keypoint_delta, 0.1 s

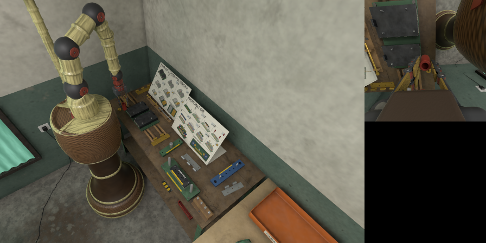R -417 1204 1199, -1 100 2, -81 0 -59, 30. Base. Camera 2173, 2 76 65, 100 -3 0

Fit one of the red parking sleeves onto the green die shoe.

R546490447479500479527500515 B500500500
